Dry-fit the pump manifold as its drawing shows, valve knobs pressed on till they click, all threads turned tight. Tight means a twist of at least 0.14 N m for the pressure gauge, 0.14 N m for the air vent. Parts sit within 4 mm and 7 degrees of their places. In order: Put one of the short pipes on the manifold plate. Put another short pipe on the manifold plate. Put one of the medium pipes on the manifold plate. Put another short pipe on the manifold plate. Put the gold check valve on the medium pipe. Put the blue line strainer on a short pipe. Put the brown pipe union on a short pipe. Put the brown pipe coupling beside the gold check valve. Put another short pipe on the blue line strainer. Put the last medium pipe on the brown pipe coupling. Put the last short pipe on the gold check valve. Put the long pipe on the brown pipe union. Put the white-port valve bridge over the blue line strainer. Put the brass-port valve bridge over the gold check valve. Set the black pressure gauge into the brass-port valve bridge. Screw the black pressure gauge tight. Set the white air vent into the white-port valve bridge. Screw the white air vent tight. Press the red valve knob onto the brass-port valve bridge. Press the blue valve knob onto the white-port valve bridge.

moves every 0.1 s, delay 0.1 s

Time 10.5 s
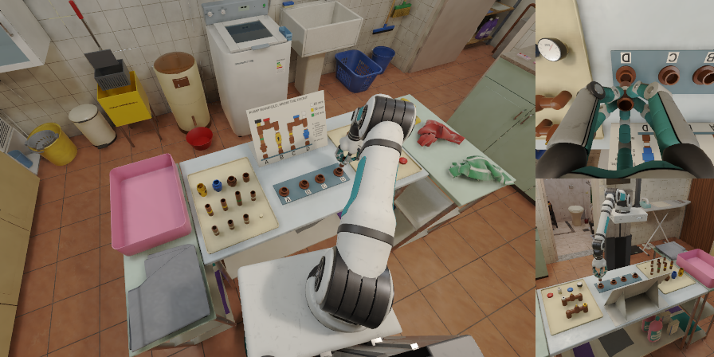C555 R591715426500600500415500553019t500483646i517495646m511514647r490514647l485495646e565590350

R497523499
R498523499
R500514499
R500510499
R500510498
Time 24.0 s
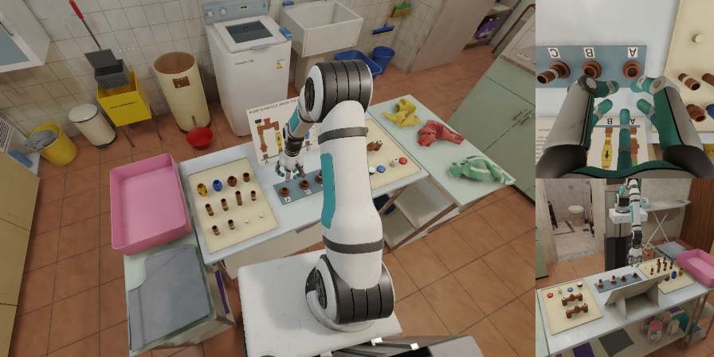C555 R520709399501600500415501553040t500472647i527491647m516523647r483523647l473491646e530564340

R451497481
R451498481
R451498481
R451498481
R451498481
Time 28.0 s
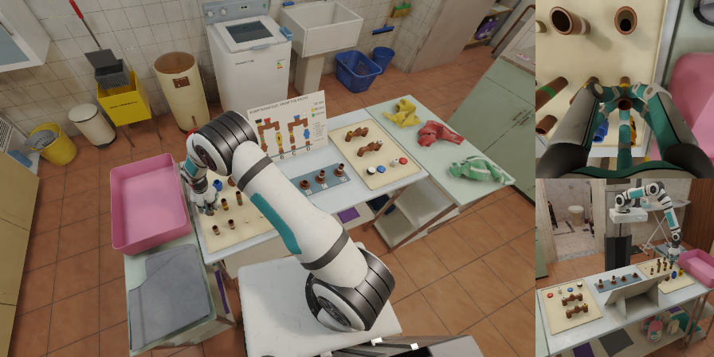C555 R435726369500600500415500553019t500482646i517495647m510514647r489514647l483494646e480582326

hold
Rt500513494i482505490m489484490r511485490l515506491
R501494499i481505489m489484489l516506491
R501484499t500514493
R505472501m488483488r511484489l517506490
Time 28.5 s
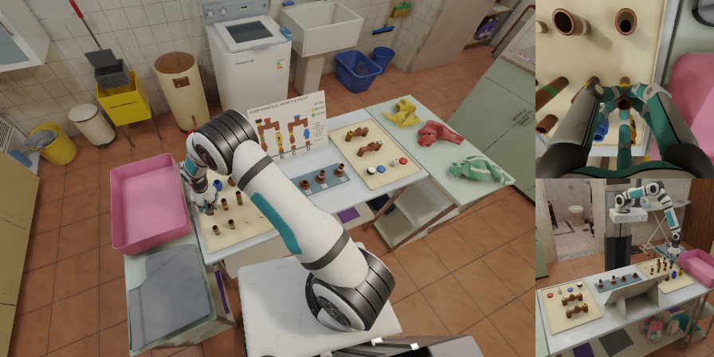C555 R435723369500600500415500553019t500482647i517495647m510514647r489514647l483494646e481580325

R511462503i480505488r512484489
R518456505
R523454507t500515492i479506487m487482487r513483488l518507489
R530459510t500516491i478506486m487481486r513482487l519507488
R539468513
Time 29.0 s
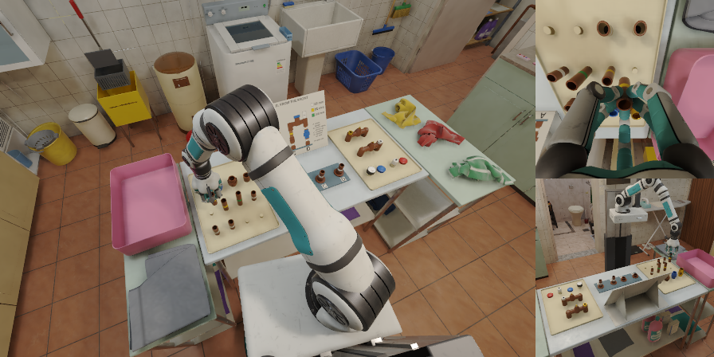C555 R445701373500600500415500553019t500483647i516495647m510514647r489514647l483494646e492563322

R545476515
R549482516
R550488516
R551491516
R551493516
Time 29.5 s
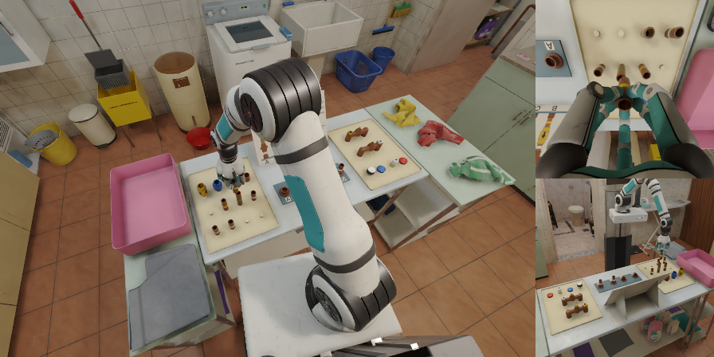C555 R470692381500600500415500553019t500483647i516495647m510514647r489514647l483494646e506554323

R551495517
R551497516
R551497517
R552498517
R552499516
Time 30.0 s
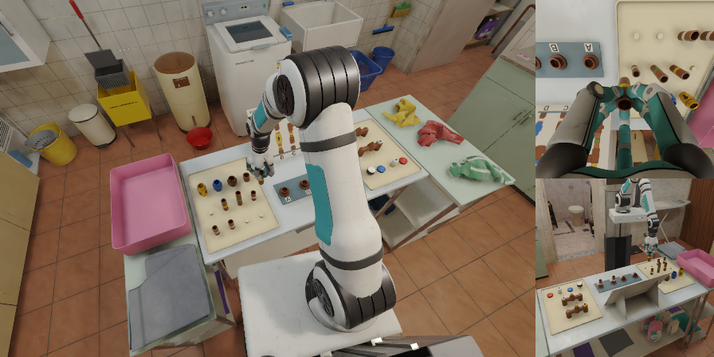C555 R495691390500600500415500553019t500483647i516495647m510514647r489514647l483494646e517552326

R551501516
R551502517
R551503517
R551504517
R549509515
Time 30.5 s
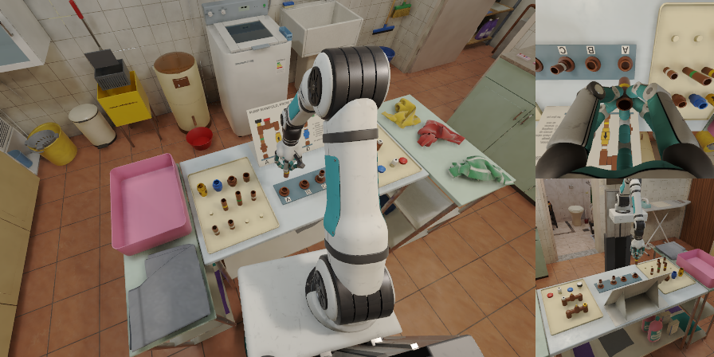C555 R522692399500600500415500553019t500483647i516495647m510514647r489514647l483494646e530554331

R546514515
R539521512
R531525510
R521525506
R512523503
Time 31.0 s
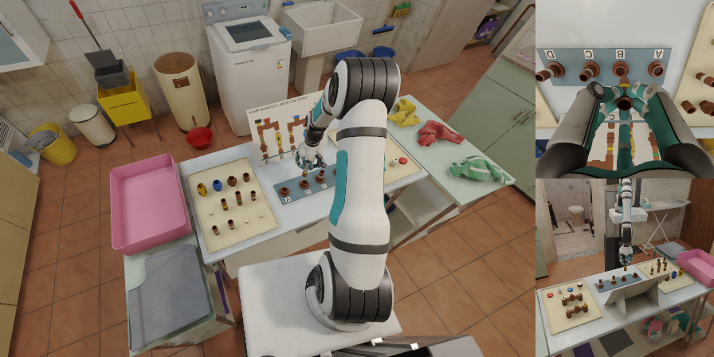C555 R544704406500600499415500553019t500483647i516495647m510514647r489514647l483494646e541564340

R506518501
R503512500
R501507499
Ri477505486r512482488l519508488
hold
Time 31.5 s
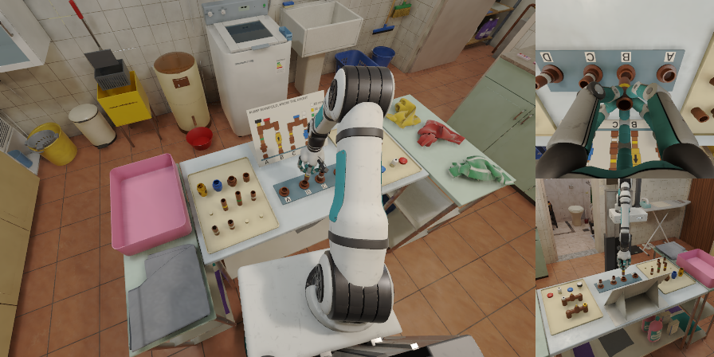C555 R546711407500600500415500553019t500483647i516495647m510514647r489514647l483494646e542568343

hold
hold
hold
R499500499
hold
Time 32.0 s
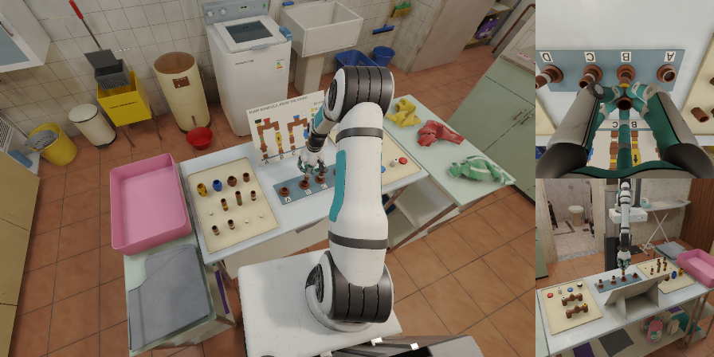C555 R545711407500600500415500553019t500483647i516495647m510514647r489514647l483495646e542568344

hold
hold
R499509498
R497518498
R498518499
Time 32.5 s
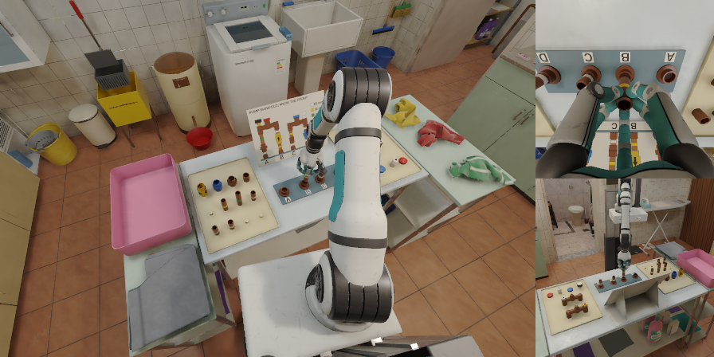C555 R545714407500600500415500553019t500483647i516495647m510514647r489514647l483495646e542569344

R500513500
R501510499
R500510498
R500509499
R500508499
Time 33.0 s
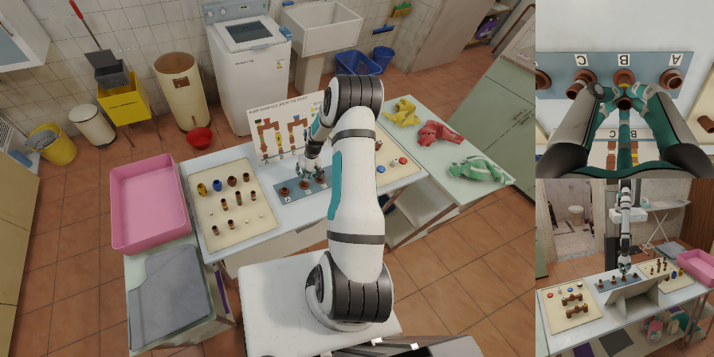C555 R544721407500600500415500553019t500483647i516495647m510514647r489514647l483495646e541575348

R501505499
hold
hold
R500500499
Rt501513493i483503490m490486490r510487491l515505491
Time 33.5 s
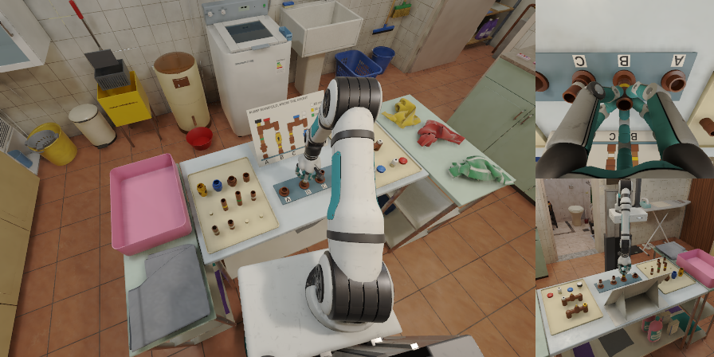C555 R544723407500600500415500553019t500483647i516495647m510513647r489514647l483495646e542577349

Rt500504498i494501497m496495497r504495497l505502497
R500499499t500499500i501500500m500501500r499500500l499500500
R500498499r499500500
Rt500499500m500500499r499500500
R501498499i500500499m500500499r500500499l500500499
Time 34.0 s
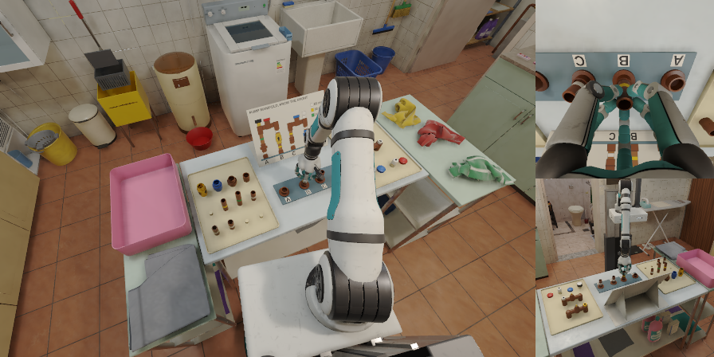C555 R544723407500600500415500553023t500481647i518494647m511515648r488515647l481494647e541576348

R501495499t500497499i502499499m502502499r499502499l497499499
R501487499t500493499i507497499m505506499r496506499l493498499
R498478498t500491500i509497500m506508500r495508500l491497501
R488472495t500494500i507498500m504506500r497506500l494498501
R475471492t500498500i503499500
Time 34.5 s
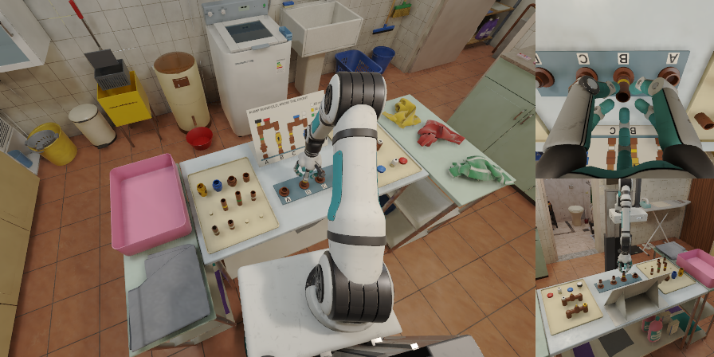C555 R543716406500600500415500553038t500473647i525492646m516521646r484521646l474492646e541573346

R464475488500501500500
R456481486500502500500
R452489485
R451496485500501500500
R452502484500502501500
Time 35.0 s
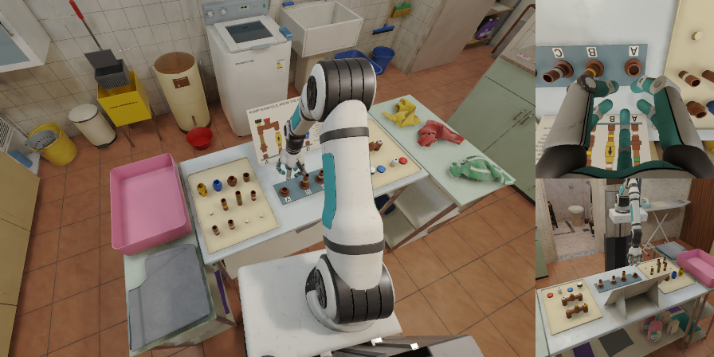C555 R521706400501600500416500555041t500472646i527491646m517523646r484523646l473491646e531563339

R452505484
R452508484499501501500
R452511485499501500500
R454514485500502500500
R458517486
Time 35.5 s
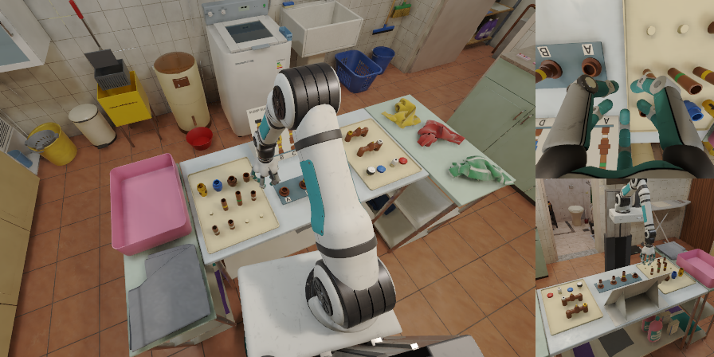C555 R495711392501600500418501557041t500472646i527491646m517523646r484523646l473491646e516564337

R469521490500501501500
R481524493
R492520496
R499514498
R501506499
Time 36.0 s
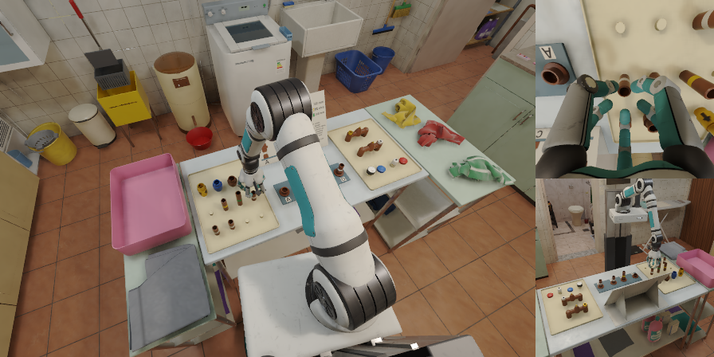C555 R482722388501600500419501558041t500472646i527491646m517523646r484523646l473491646e506573339

R501501499
hold
hold
hold
hold
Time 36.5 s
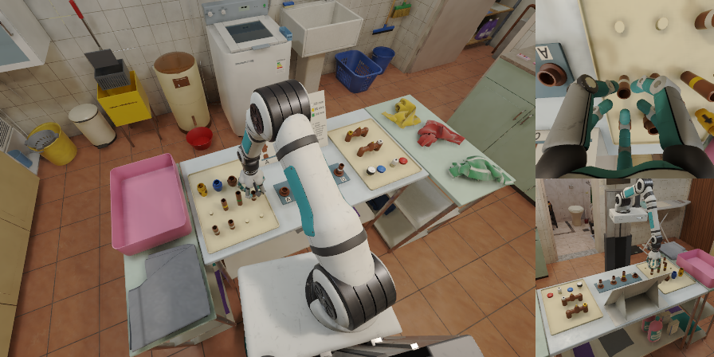C555 R482723388500600500419500558041t500472646i527491646m517523646r484523646l473491646e505574340

R502499500
hold
hold
hold
R502508500t500503500i497501500m498497500r502497500l503501500
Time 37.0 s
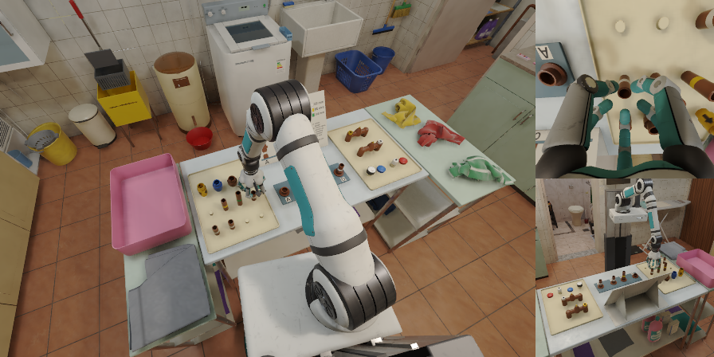C555 R482723389500600500419500558041t500472646i527491646m517523646r484523646l473491646e505574340

R503517500t500505500i496501500m497496500r502496500l504501500
R503518500i496501500r502496500l505501500
R502513500t500505500i496501500m497496500r503496500l505502500
R501506499t500505500i496501500m497496500r503496500l505502500
Rt500505500i496502500m497496500r503496500l505502500
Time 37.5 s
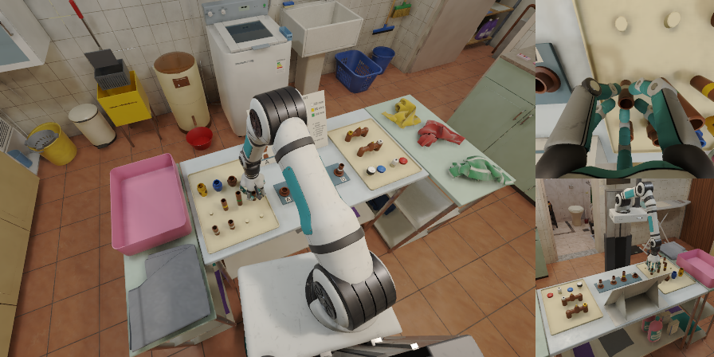C555 R483731389500600499419501558029t500478647i522493646m513519647r486518647l478493647e505579343

R501499499t500505500i496502500m497496500r503496500l505502500
Rt500505500i496502500m497496500r503496500l505502500
Rt500499500i498501500m500499500r501500500l505502500
Rt500504498i495501498m497495497r503496498l505501498
Rt500510495i487504493m492488492r508489493l512504493
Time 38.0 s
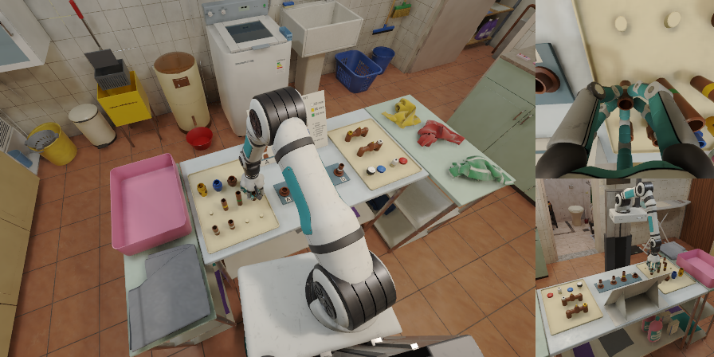C555 R483731389500600500419500558023t500481647i519494647m512516648r489516647l483495648e504580343

Rt500515492i480506488m487482487r512483488l519506487
R501498499t500515491i479506487m486481486r513483487l520506486
R501489499l519506487
R503478499
R512468502
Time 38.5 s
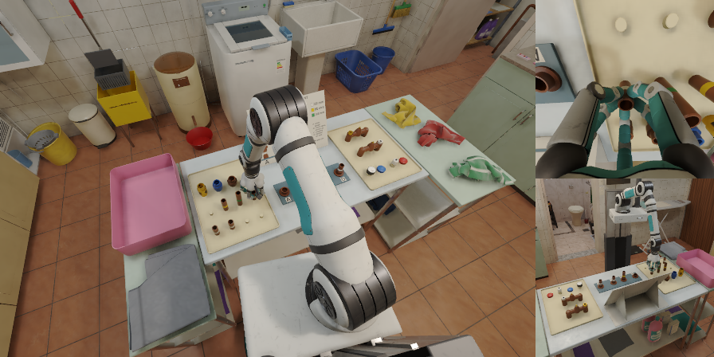C555 R483728389500600500419500558019t500484646i518495646m511515647r490514646l485495646e505578342

R523464504500498500500
R535466507
R543471509500498500500
R547477510500497500500
R548484510500497500500
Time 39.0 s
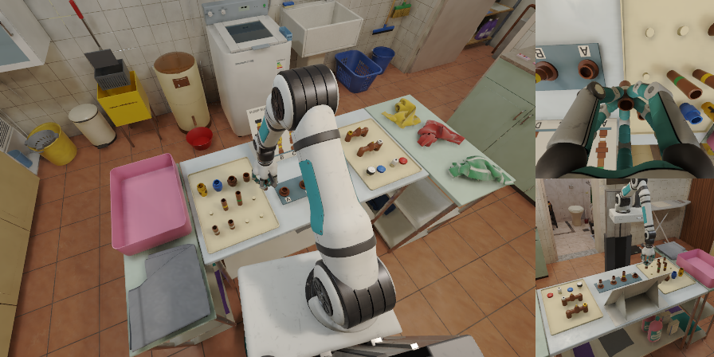C555 R499711393500600500417500556019t500484646i518495646m511515647r490514646l485495646e515565338

R545495509500498500500
R538504508500498499500
R527511506
R516515503
R507514500500500500500
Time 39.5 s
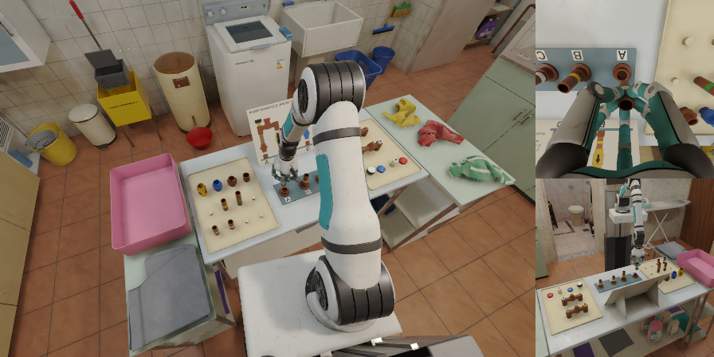C555 R518712397500600500415500553019t500484646i518495646m511515647r490514646l485495646e527564340

R503510499
R501505499
hold
hold
R502509500
